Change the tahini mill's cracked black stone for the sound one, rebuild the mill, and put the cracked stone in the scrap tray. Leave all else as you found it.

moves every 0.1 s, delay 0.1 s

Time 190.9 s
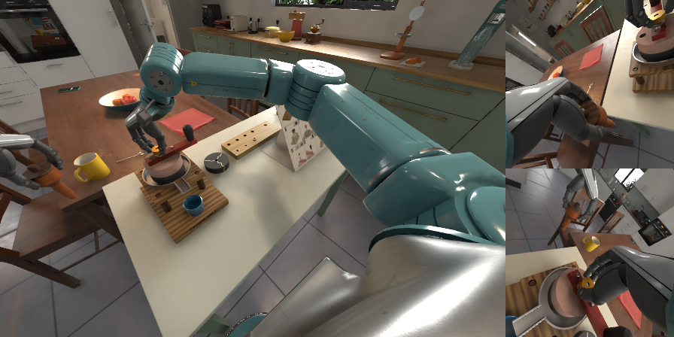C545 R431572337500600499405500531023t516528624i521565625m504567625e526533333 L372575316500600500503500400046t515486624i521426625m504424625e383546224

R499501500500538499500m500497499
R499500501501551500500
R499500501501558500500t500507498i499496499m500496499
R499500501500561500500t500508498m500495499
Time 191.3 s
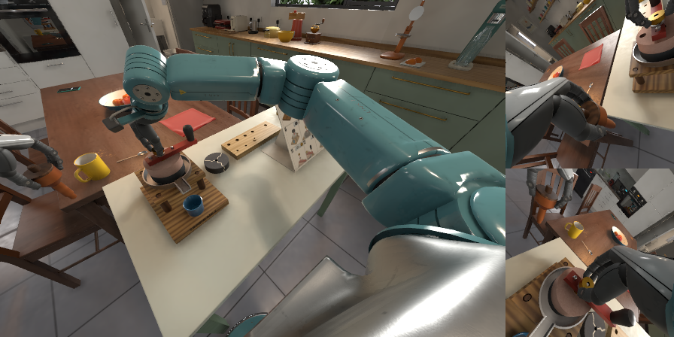C545 R430573338501600500435501576023t515528624i522565625m504567625e517529329 L372575316500600500503500400046t516486625i521426625m504425625e383546224

R499500502500561500500t500509498i499495499
R500500501501558499500i500495499
R501500500501552499500t500508499i500496500m500496499
R501500500501541500500t500504499i500498499m500498499
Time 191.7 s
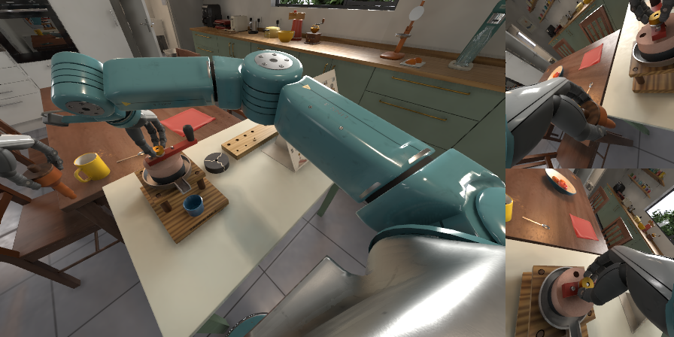C545 R430573338501600499516500599023t515528624i521565625m504567626e497528316 L372575316500600500503500400046t516486625i521426625m504425625e384546224

R502500499500527500500t501500500i499500500m500499500
R501500499500505500500t501499500i499501500m500501500
R500501499500478500500t501498500i499501500
R500501499499459500500t500498500i500501500m500502500
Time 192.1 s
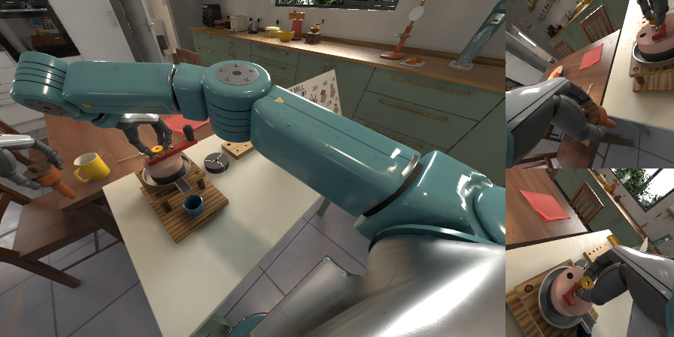C545 R430572338500600500540500592026t515527624i521567625m504568626e495528314 L372575316500600500503500400046t516486625i521426625m504425625e384546224

R501500499499448500500t500497500i500502500m500503500
R500500499499442500500i500502500
R501500498499440500500
R501500498499440501500t500502500i500497500m500496499
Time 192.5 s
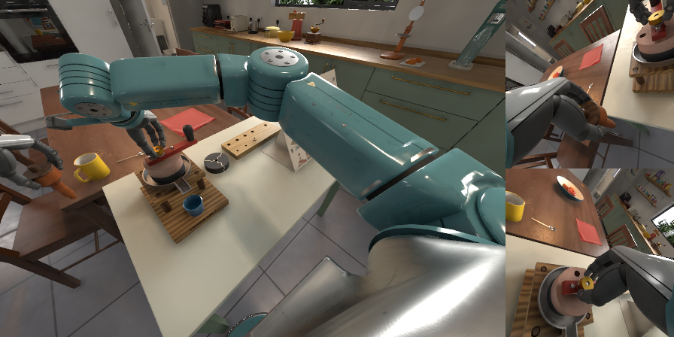C545 R430573338501600500465500594031t515525624i521569625m504571626e514527327 L372575316500600500503500400046t516486625i521426625m504425625e383546224

R501499500499444501500i500498500m500497499
R501499501499451501500t501506499i500496499m500497499
R500499501499465501500t500502500i500499500m500497500
R500500500500478501500t500502500i500497500m500499500
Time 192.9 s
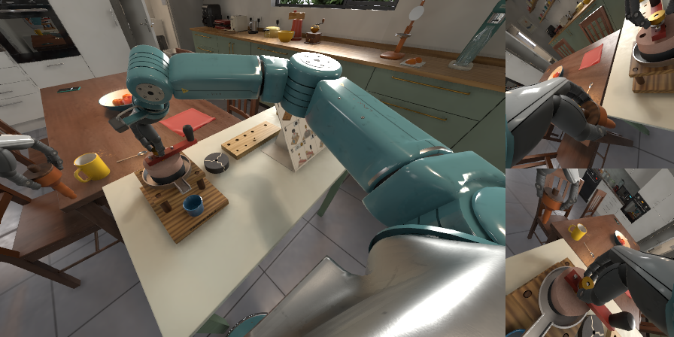C545 R431573337501600500408501540025t516527624i521567625m504568625e525531333 L372575316500600500503500400046t516486625i521426625m504425625e383546224

R500500501500489500500t500506499i500496499m500498499
hold
Rt500505498
Rt499506499
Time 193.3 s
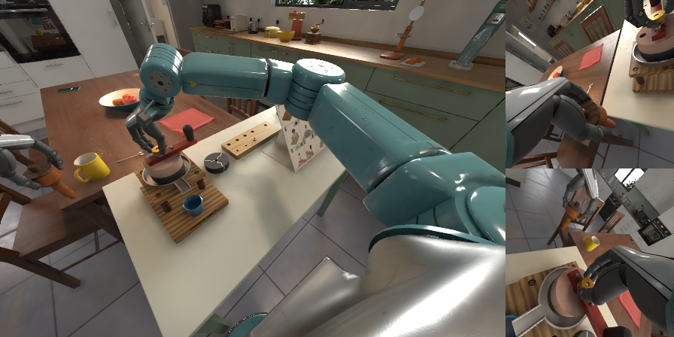C545 R431573337501600500405501530024t516528624i521565625m504567625e526532333 L372575316500600500503500400046t516486625i521426625m504425625e383546224

hold
R500500500500506500500t500510498i500494499m501497500
R500500500500517500500t500517495i500490498m501495499
R500500501500526500500t501518494i500489497m501494498
R500500501500530500500t502520493i499488496m500492497
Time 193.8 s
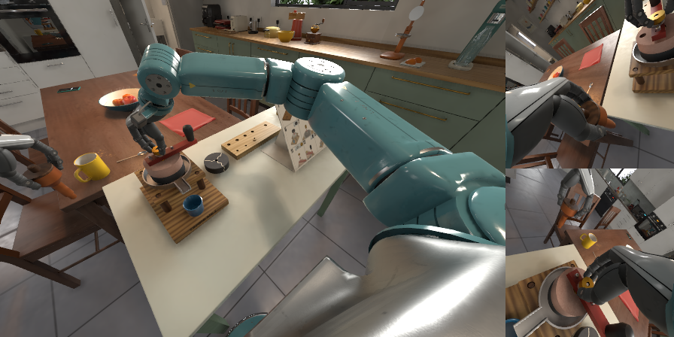C545 R431573337501600500411501545022t515529624i521564625m504568625e524530332 L372575316500600500503500400046t516486625i521426625m504425625e383546224

R500500502500531500500t502517495i499490497m500492498
R500500502501531500500t502518494i499489496m500491497
R500500502501531499500t503521493i499488496m500490497
R501500502500531499500t503523492i499487495m500489496
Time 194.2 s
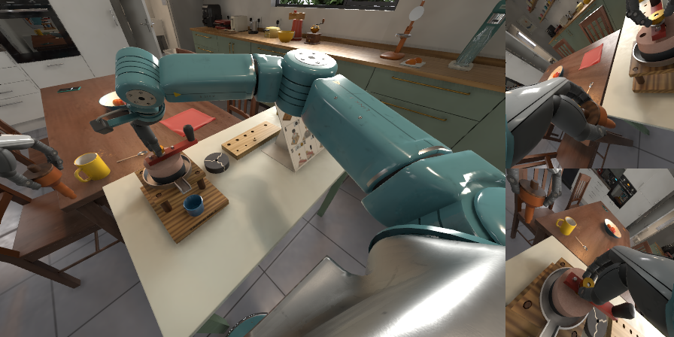C545 R430573337500600500439500579020t514530623i522562624m504568625e517527329 L372575316500600500503500400046t516486625i521426625m504425625e384546224

R501500500500492500500t504523492i499487496 Lt501473494m501511497
hold
hold
hold
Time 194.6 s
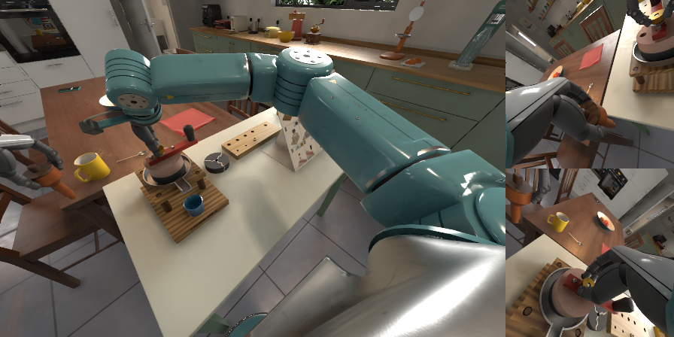C545 R430573337500600500438500578019t518531624i522562625m504567625e518528329 L371575316500600500502500400046t516486624i521426625m505425625e383546224

hold
Rt500515495i499492497m501493498
Rt500503499i500498499m500498499
R501500500500500500500t500499500i500501500m500501500
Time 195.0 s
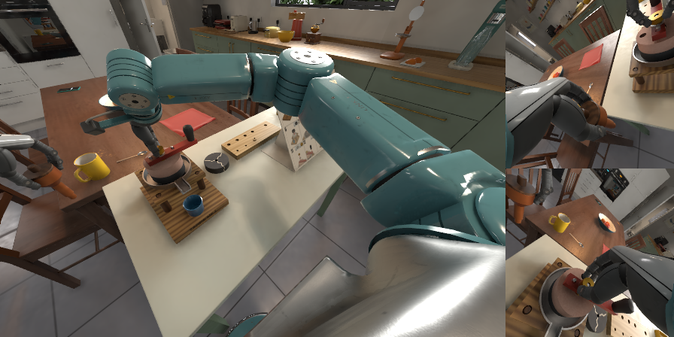C545 R430573337500600500438500578020t518530624i522563625m504568625e518528330 L372575316500600500503500400046t516486624i521426625m505425625e384546224

Rt500499500i500501500m500501500
Rt500498500i500502500m500502500
Rt500498500i500502500m500502500
Rt499494500i500506500m500505500
Rt498495500i499507500m500503500
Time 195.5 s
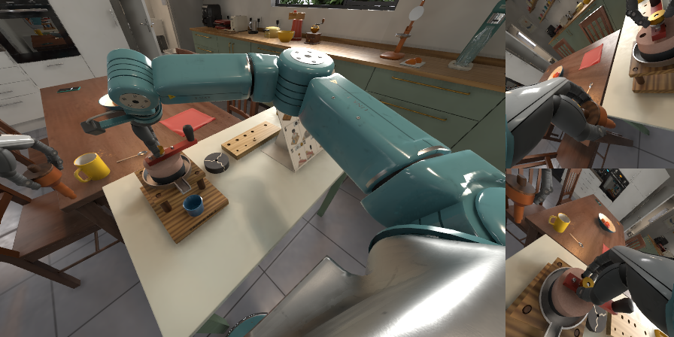C545 R430573337500600500438500578027t518527624i522567625m504571625e519528330 L372575316500600500503500400046t516486624i521426625m505425625e383546224

Ri499505501m500501500
Rm500499500
R500500500500495500500t499499501
R501500501500481500500i500499500
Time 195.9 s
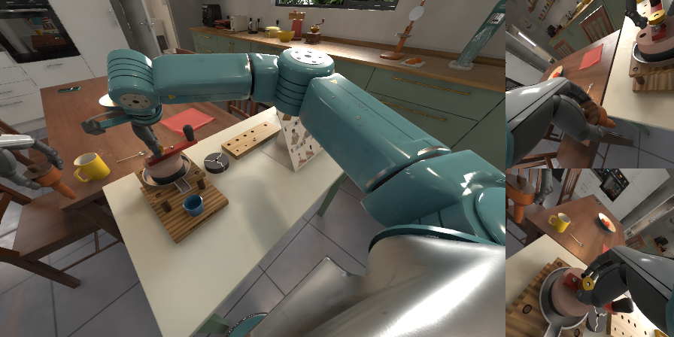C545 R430573337500600500433500574034t516523624i521572626m504572625e519528330 L372575316500600500503500400046t516486624i521426625m505425625e384546224

R502500502500468500500t499503501i500494500m500496500
R502499502500466500500t499505500m500495500
R501499501500471500500m500495500
R500500499500479500500t500506499i500495499m500498500
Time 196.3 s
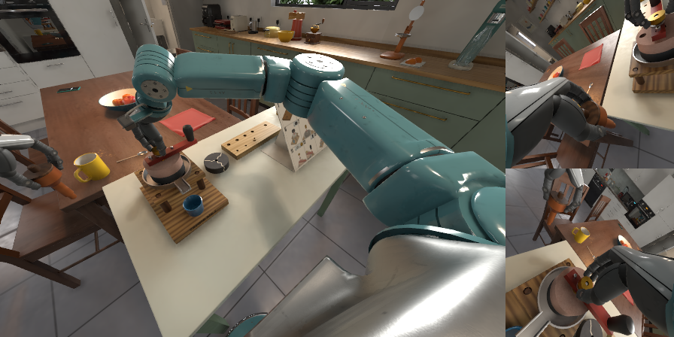C545 R431573338500600500407500538026t515526625i521567626m504567625e525531333 L372575316500600500503500400046t516486624i521426625m505425625e383546224

R501500500500487500500t501511497i500492497m501497498
Rt501509498i500493498m501498499
Rt500508498m500497499
Rt499508498
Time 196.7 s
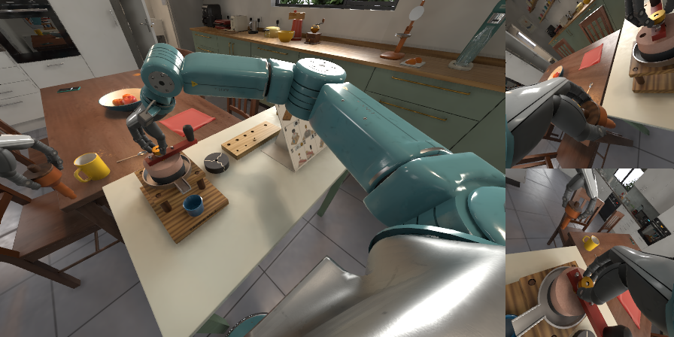C545 R431573338500600500405500531023t516528624i522565625m504567625e526532333 L372575316500600500503500400046t516486624i521426625m505425625e383546224

Rt499509498i499493498m500497499
hold
R500500500500509500500t500515496i499489497m501495498
R500500500500521500500t501521494i499486496m500493498
R499500501500528500500t501521493
R500500502500530500500t502523492i499485495m500492497
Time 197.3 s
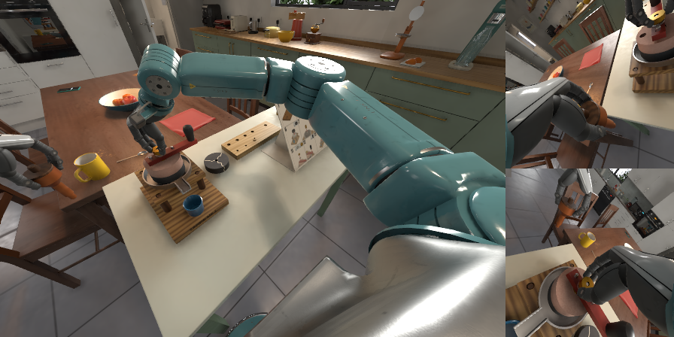C545 R431573337500600500415500553021t514529624i521563625m504567625e524530332 L372575316500600500503500400046t516486624i521426625m505425625e383546225

R500500502501531500500t503525491i499485494m501490496
R501500503501531500500t505524491i499486495
R501500503500525500500
R500500500500500500500t507524491
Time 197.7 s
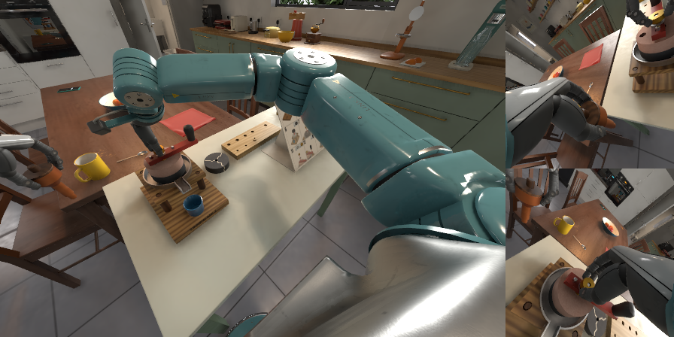C545 R430573338500600500440500580020t512530624i522562625m505568625e518527329 L372575316500600500503500400046t516486624i521426625m505425625e384546225

R501500500
hold
hold
hold
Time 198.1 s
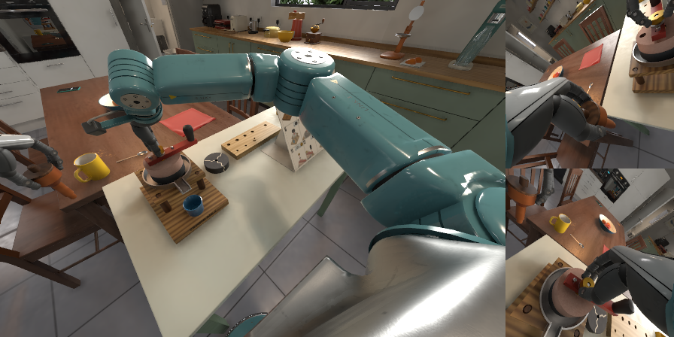C545 R430573337500600500436500577020t514530624i522562625m505567625e519528330 L372575316500600500503500400046t516486624i521426625m505425625e384546224

Rt505523492i498488496
Rt503511497i499494498m500495498
Rt499500500i501500500m500500501
Rt500499500i500501500m500501500
Rt500499500i500501500m500502500
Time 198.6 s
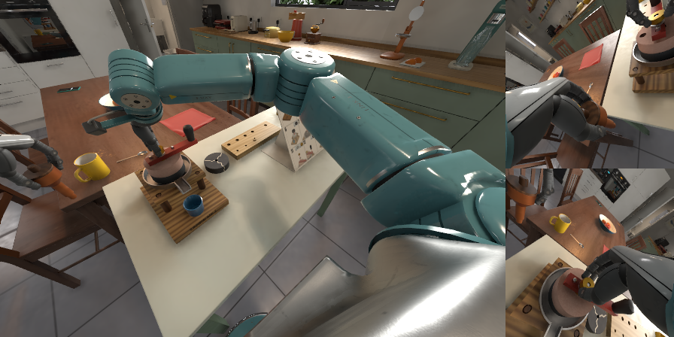C545 R430573337500600500437500577024t514528624i523564625m505569626e519528330 L372575316500600500503500400046t516486624i521426625m505425625e383546224

Rt500499500i499502500m500502500
Rt500497500i500503500m500503500
Rt501493500i499508500m500505500
Rt501493500i499509500m500503500
Rt501496500i499506500m500501500
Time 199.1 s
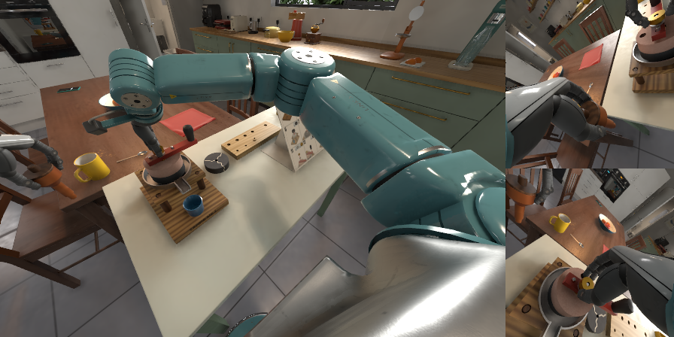C545 R430573338500600500437500577033t514523624i522569625m505573626e519528330 L372575316500600500503500400046t516486624i521426625m505425625e383546224

Ri499502500
R500491500i500499500 L507496504500499500500
R501478501t501499500i500499500 L518489509500497500500
R510465505t501494500i500506500m500506500 L531481516500495500500
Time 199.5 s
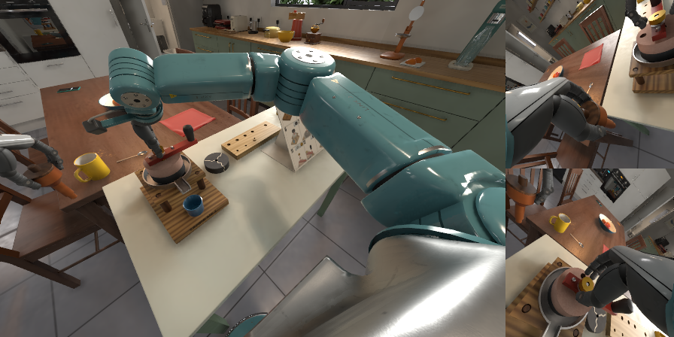C545 R431568338500600500437500577037t515521624i521573625m505573626e519526330 L375573318500600500504500400046t515486624i521426625m505425625e384545226

R521459512501499501500t500488500i500512500m500512500 L539476520500493500500t503472494
R530457518501498501500t500484500i500516500m500516500 L544473523500492500500
R533458520500497501500t500482500i500518500m500518500 L545472524500491501500
R534459520t500481500i500518500m500518500 L545473524500492501500
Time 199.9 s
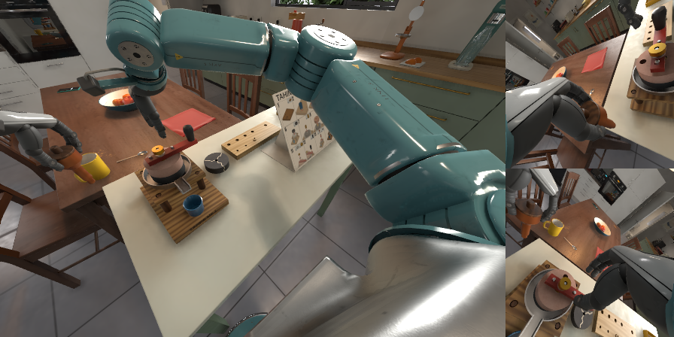C545 R440553343499600501435498576063t515508624i521586626m504586626e530519331 L390564326500600500514500401046t516486625i521426625m505425625e390539236

R534459520501498500500t500482498i500517498m500518499 L545473523500492500500
R533459520502498500500t500482495i500516495m500518496 L546476523500492500500e529477527
R533459520501498501500t500484493i500516492m500518493 L547480524500492500500
R527464527501498501500t500485492i500515492m500515492 L546486524501492500500
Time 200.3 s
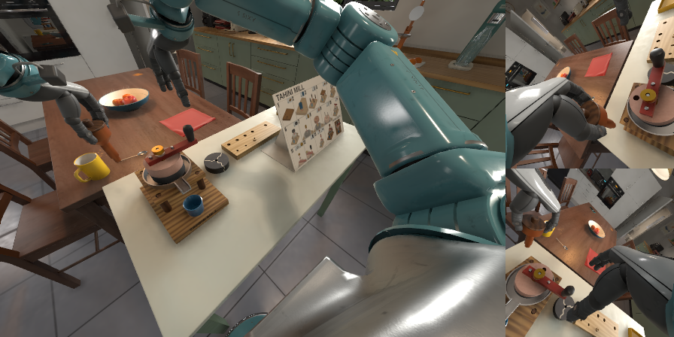C545 R454536352498600502433497574096t515486622i521608623m504609624e541513332 L409553336500600499526500403046t516486625i521426625m505425625e403530248

R518470538501498501500t499490494i500510494 L544494523500492500500
R505487545501498500500 L533505517500495500500e527490516
R494506546501497500500t500498498 L517514509501497500500e509497505
R490528535501497501500 L504514503t501472494m500511497
